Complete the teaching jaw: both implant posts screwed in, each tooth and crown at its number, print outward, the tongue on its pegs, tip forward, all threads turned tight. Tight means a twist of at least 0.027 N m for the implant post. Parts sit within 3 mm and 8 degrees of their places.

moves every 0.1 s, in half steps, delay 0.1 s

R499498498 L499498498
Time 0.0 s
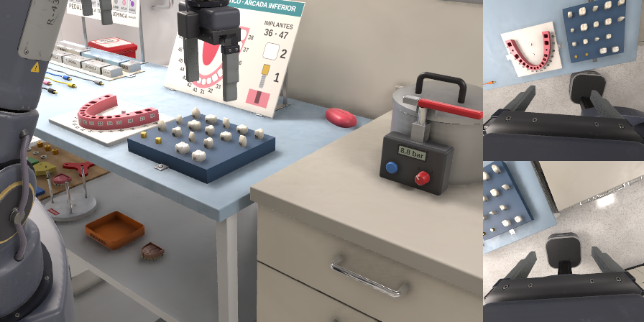C525 R487566458500600500552500415110e458487388 L425553540500600500552500415110e366486488

R505498485500502500500 L512508493501500497500
R516500468500504500500 L534522487503498497500
R529500447500508500500 L561542482507494491500
R539500432500510500500 L584558479513490482500
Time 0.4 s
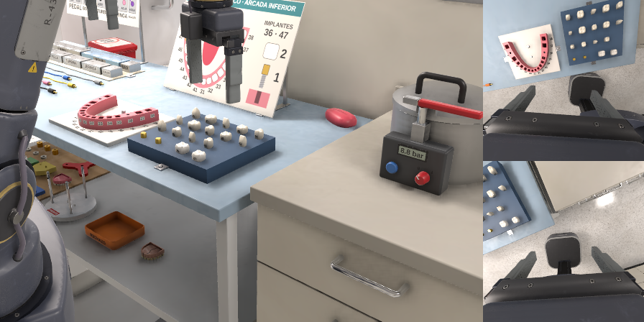C525 R489566454500600500551500414110e458487386 L430556539502600501553500415110e368486489

R541498427502512499500 L592570479516486475500
R541498427502512499500 L594576478519484472500
R535498438500510500500 L591580481521482471500
R526498454500506500500 L586582483522484473500
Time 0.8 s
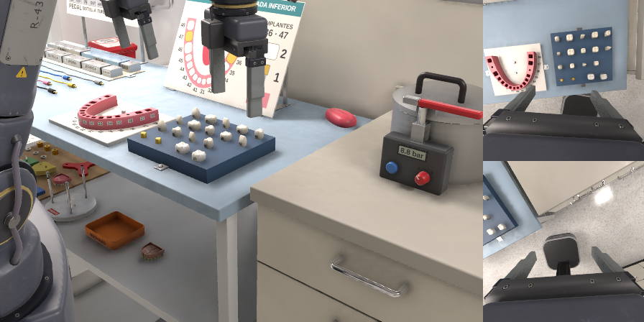C525 R498566440500600501544501410110e457485377 L449571535517598514562500421110e373487492

R515500471500504500500 L580590485524484472500
R505498485 L572592488524484474500
L563588487521484475500
L553582489518488480500
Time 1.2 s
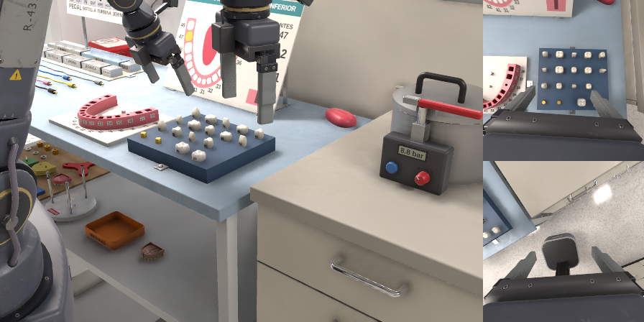C525 R501565435500600501541501409110e457485373 L465590533531590532571501429110e385489494

L541570489515492484500
L528558490509496490500
L519540493504498494500
L508520499
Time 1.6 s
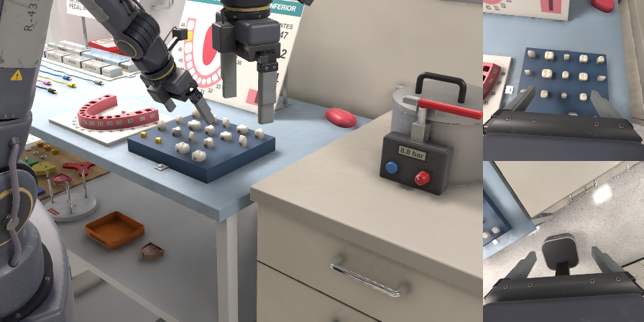C525 R501565435500600501541501409110e457485373 L473604531537583541574500433110e407492487

hold
hold
L497500499
L497500499
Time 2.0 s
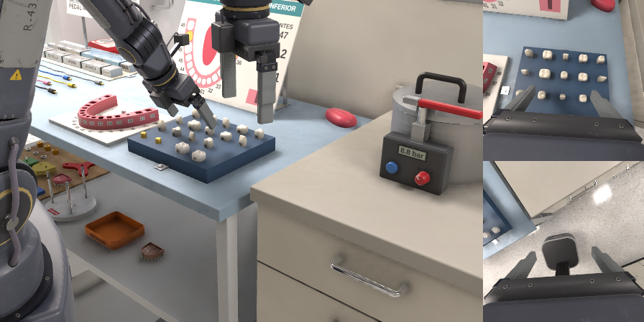C525 R501565435500600501541501409110e457485373 L474605531538583542575500433110e412493484

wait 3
L497498499
R497498499
hold
hold
L513500517502500499500
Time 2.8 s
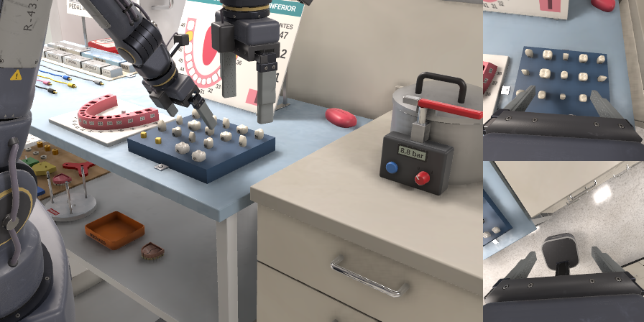C525 R501565435500600501541501409110e457485373 L474605531537583542574500433110e412493484

L530502536505500496500
L552504560508500493500
L566504574511500490500
L566504576511498490500
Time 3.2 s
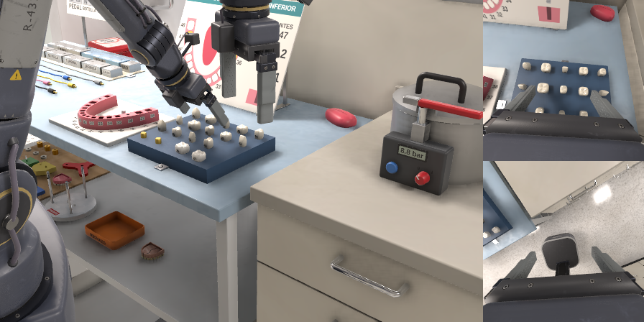C525 R501565435500600501541501409110e457485373 L480606538539581544575500433110e417496486

L564502570512500491500
L551500556508500493500
L534498539
L516496520
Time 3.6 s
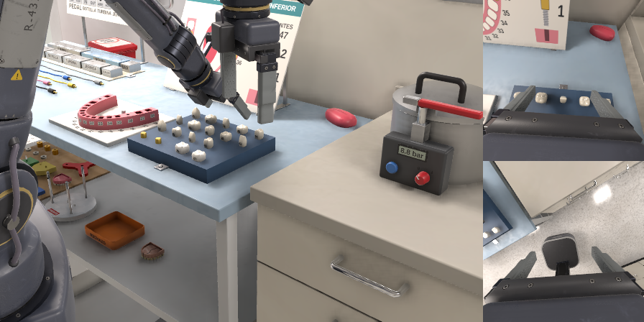C525 R501565435500600501541501409110e457485373 L492608552543575550575501434110e426505490

hold
hold
hold
hold
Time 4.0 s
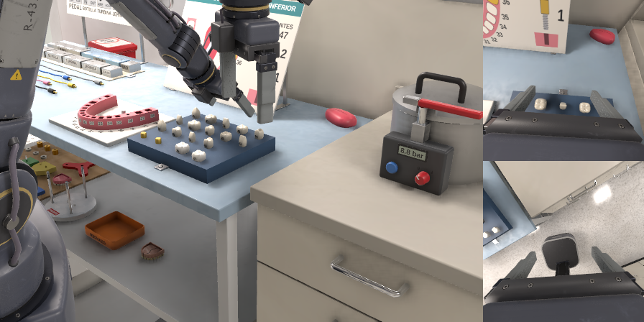C525 R501565435500600501541501409110e457485373 L494607555544575550575500434110e425506494

hold
L481480488498490501460
L460464479493476505460
L441464468483450511460
L427484465471428515500
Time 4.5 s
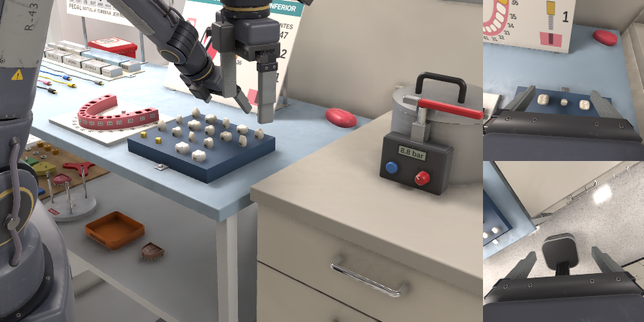C525 R501565435500600500541501409110e457485373 L491604553540576552580500439110e421503493

L425498458464420513500
L425500453463416509460
L427502452463414503460
L429502452461414499460e483500517
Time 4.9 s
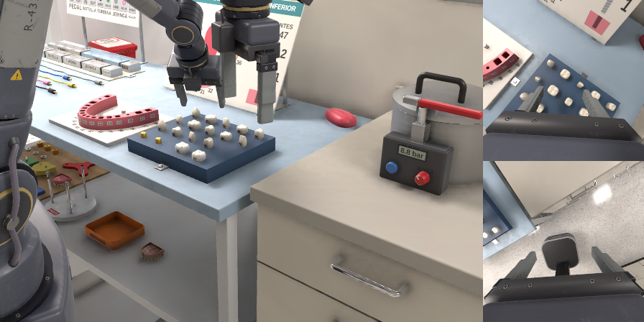C525 R501565435500600501541501409110e457485373 L477602545506589545599499489071e416500494

L431506451461414493470e472496523
L435510452465416487500
L440516454468416482500
L448524457472420481500
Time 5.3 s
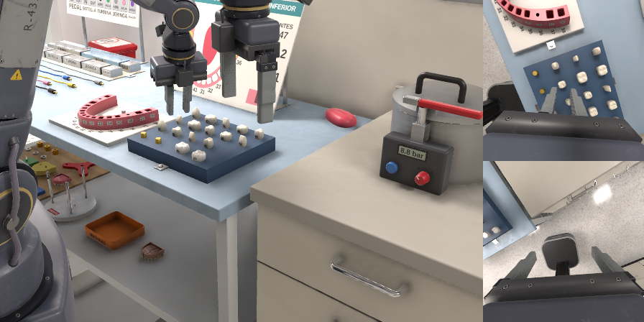C525 R501565435500600501541501409110e457485373 L463603535491598519588499547026e411499497

L460540468479438482500
L470556477487460488500
L482556487495480493500
L493544494
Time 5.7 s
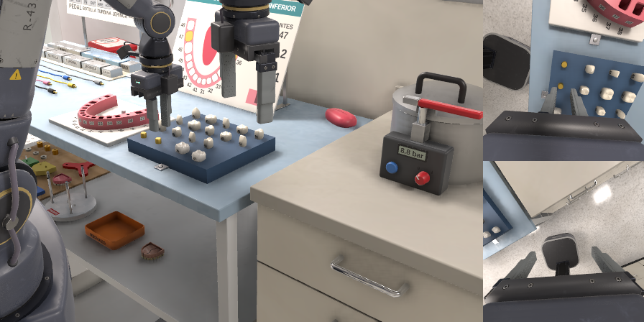C525 R501565435500600501541501409110e457485373 L455611528499600501559500581026e406498500

L499522498
L497508499
hold
hold
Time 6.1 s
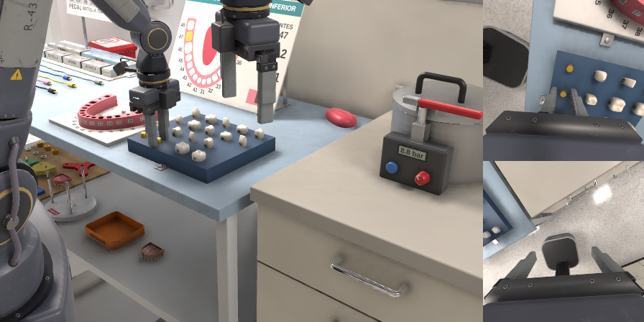C525 R501565435500600501541501409110e457485373 L454617528500600501556500583026e408500501

L499498498500500500474
hold
hold
hold
L498498501
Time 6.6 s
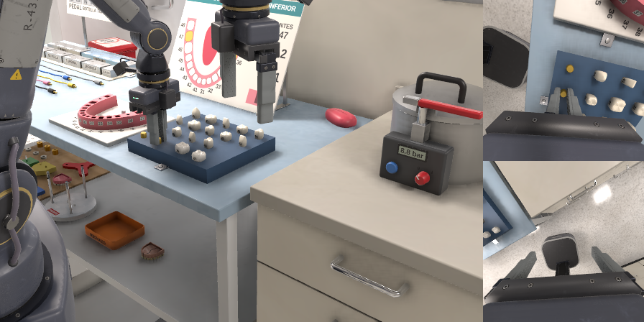C525 R501565435500600501541501409110e457485373 L454617528500600501556500583012e408500501

hold
L497494499
L499466498
L497436503500494500500
